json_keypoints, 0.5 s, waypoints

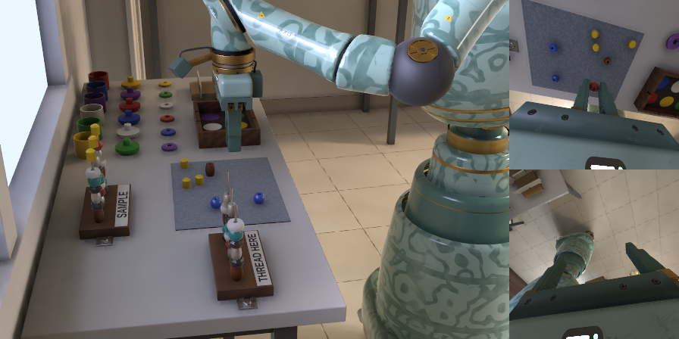R 334 -307 276, 0 0 -100, 0 -100 0, 110. L 514 313 71, 1 0 -100, 12 -99 0, 18. Camera 501 1329 520, -2 -90 -44, -100 2 -1
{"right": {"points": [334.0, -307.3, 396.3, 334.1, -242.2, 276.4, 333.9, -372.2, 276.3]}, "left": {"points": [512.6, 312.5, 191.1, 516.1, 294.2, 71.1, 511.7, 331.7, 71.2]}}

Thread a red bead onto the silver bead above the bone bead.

{"right": {"points": [333.8, -306.8, 396.5, 334.0, -241.8, 276.5, 333.8, -371.8, 276.5]}, "left": {"points": [515.9, 416.6, 259.9, 517.9, 406.4, 140.0, 515.5, 426.6, 139.9]}}
